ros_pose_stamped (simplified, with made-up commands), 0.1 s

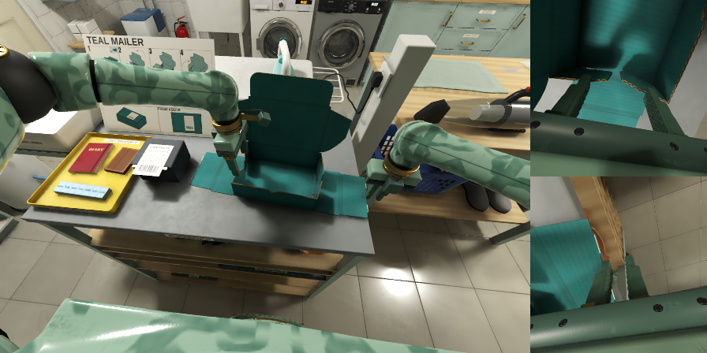R 478 -263 17, 1 2 -100, -9 -100 -2, 19. L 510 120 79, 1 -12 -99, -99 10 -2, 73. Base. Head 6 53. Camera 130 7 526, 60 7 -80, 11 -99 0
right_pose: {position: {x: 0.4782, y: -0.2633, z: 0.0166}, orientation: {x: -0.999, y: 0.045, z: -0.003, w: 0.009}}
right_gripper: {position: 0.0190}
left_pose: {position: {x: 0.5101, y: 0.1201, z: 0.0793}, orientation: {x: 0.668, y: -0.742, z: 0.047, w: 0.037}}
left_gripper: {position: 0.0728}
base: {forward: 0.0000, left: 0.0000, turn_left: 0.000}
head: {pan: 0.112, tilt: 0.930}

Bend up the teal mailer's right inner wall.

right_pose: {position: {x: 0.4803, y: -0.2540, z: 0.0381}, orientation: {x: -0.998, y: 0.045, z: -0.006, w: 0.044}}
right_gripper: {position: 0.0197}
left_pose: {position: {x: 0.5111, y: 0.1213, z: 0.0688}, orientation: {x: 0.668, y: -0.742, z: 0.041, w: 0.040}}
left_gripper: {position: 0.0732}
